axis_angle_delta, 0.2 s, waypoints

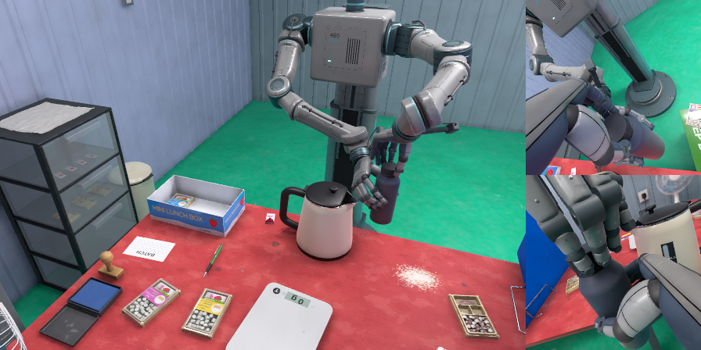R 570 291 96, 26 85 -47, 96 -27 4, 50, tips 15 14 123, 20 80 123, 4 78 123, -12 80 119, -28 78 107. L 560 286 185, 0 -1 -100, 83 56 0, 41, tips 15 -17 122, 21 -72 123, 4 -73 124, -12 -72 119, -28 -81 107. Camera 1452 394 677, -75 -41 -52, -48 88 -2

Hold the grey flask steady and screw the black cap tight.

right position: -0.1 -0.1 0.1; rotation: 0.09 -0.99 0.08 0.1; gripper: 3.5; thumb: 0.4 4.7 -2.1; index: 0.1 -2.2 -0.2; middle: 0.1 -1.6 -0.4; ring: 0.0 -0.8 -0.1; little: 0.0 0.0 0.0
left position: 0.0 0.0 0.0; rotation: 0.00 0.00 -1.00 10.3; gripper: 2.4; thumb: 0.1 -1.7 -0.5; index: 0.0 0.9 -0.2; middle: 0.0 0.8 -0.2; ring: 0.0 0.5 0.0; little: 0.0 1.1 0.1
